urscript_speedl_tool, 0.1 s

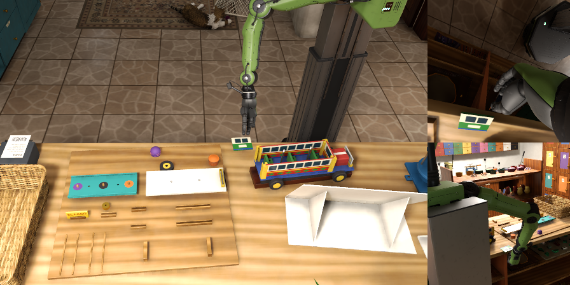R 186 1182 1233, -8 35 -93, 22 92 33, 24, tips 15 27 124, 24 66 125, 6 66 125, -10 40 66. Base. Camera 1172, 3 72 70, 100 -4 0

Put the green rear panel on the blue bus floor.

speedl(in_tool([0.069, -0.033, 0.017, 0.54, -0.71, -0.41]), a=5)
rq_move(191)
set_thumb([0.000, 0.000, 0.000])
set_index([0.000, 0.000, 0.000])
set_middle([0.000, 0.000, 0.000])
set_ring([0.000, 0.000, 0.000])
set_base([0.000, 0.000, 0.00])
